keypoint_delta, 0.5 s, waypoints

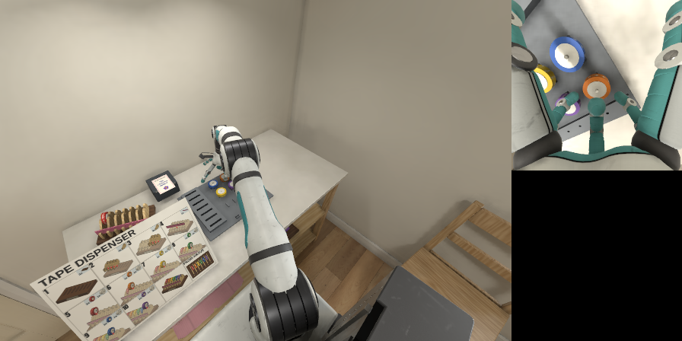R -177 765 803, -7 100 -2, 73 7 68, 103, tips 0 -119 127, 112 -37 129, 23 32 147, 12 -17 93, -39 -13 147. Base. Camera 1599, 0 68 73, 100 0 0

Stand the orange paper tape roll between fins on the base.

R497523497503501506497499500t500501500i500500499m500501500r500500500l500500501
